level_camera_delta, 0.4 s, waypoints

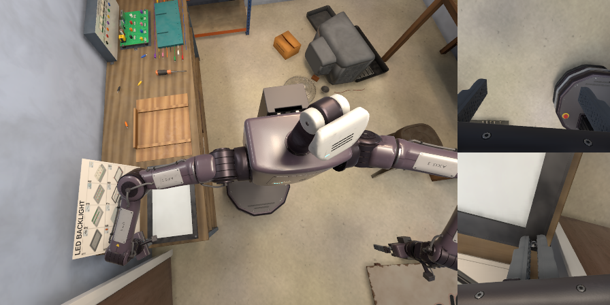R -437 1093 -133, 0 100 0, 46 0 -89, 8. L 682 1006 -130, 0 100 0, -99 0 -12, 110. Base. Camera 1903, -3 96 29, 100 3 0

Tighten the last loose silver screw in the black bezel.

R500498501500438500515 L500500501 B500500500
